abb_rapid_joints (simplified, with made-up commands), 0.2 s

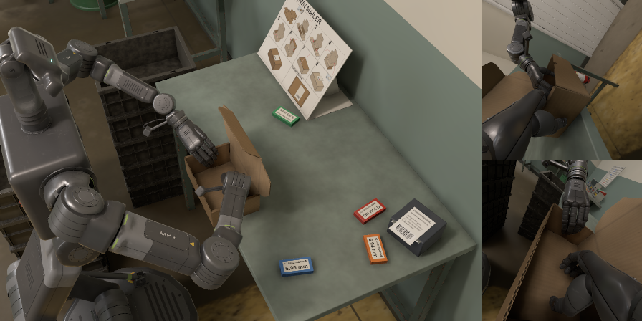R joints 56 29 -84 86 74 -41 -23, 437 -16 18, 2 0 -100, 26 97 1, 56, tips 15 14 124, 22 87 125, 5 83 125, -12 83 122, -27 86 109. L joints 43 56 -77 99 107 -21 -90, 426 161 33, 45 -19 -87, 2 98 -20, 12, tips 16 -50 123, 21 -77 125, 4 -77 125, -12 -78 121, -27 -78 109. Torso joints 374. Base. Camera 72 -1005 1415, 25 60 -76, 91 -41 -3
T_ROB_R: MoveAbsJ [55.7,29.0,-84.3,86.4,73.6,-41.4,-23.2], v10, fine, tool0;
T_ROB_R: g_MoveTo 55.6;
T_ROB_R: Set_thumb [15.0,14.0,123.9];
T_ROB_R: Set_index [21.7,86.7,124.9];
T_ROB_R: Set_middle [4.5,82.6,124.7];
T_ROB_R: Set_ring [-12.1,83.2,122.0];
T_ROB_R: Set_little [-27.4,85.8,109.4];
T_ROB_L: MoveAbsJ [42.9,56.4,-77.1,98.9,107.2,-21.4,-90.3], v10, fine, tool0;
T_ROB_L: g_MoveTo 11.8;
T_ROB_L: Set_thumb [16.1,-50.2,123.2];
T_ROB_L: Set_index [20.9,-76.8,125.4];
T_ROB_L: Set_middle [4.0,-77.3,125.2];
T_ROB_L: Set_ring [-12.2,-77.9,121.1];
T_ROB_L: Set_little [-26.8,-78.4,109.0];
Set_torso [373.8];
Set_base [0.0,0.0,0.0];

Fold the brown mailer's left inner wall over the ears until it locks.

T_ROB_R: MoveAbsJ [55.3,29.0,-84.8,85.8,73.0,-41.4,-23.1], v40, fine, tool0;
T_ROB_R: g_MoveTo 56.2;
T_ROB_R: Set_thumb [15.4,11.9,124.7];
T_ROB_R: Set_index [21.3,83.3,125.0];
T_ROB_R: Set_middle [4.4,81.4,124.9];
T_ROB_R: Set_ring [-12.1,82.7,121.9];
T_ROB_R: Set_little [-27.3,84.9,109.3];
T_ROB_L: MoveAbsJ [41.2,57.0,-75.1,98.9,110.3,-21.8,-93.1], v40, fine, tool0;
T_ROB_L: g_MoveTo 0.2;
T_ROB_L: Set_thumb [16.1,-70.8,113.6];
T_ROB_L: Set_index [20.8,-65.0,123.2];
T_ROB_L: Set_middle [4.0,-68.5,122.7];
T_ROB_L: Set_ring [-11.8,-74.5,120.8];
T_ROB_L: Set_little [-26.8,-76.3,109.1];
Set_base [0.0,-0.1,0.0];
